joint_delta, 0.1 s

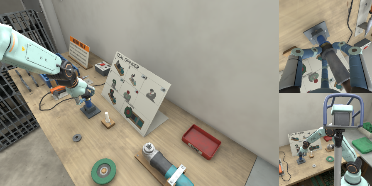R joints -33 29 101 -9 17 3, 488 343 128, 34 26 -91, 72 55 42, 38, tips 0 -19 141, 30 12 146, -28 13 145. Torso joints 249. Base. Camera 277 -270 664, 54 53 -66, 71 -70 1

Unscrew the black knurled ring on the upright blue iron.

R532501487734531119486t500513494i461484476m539489478 B500500500
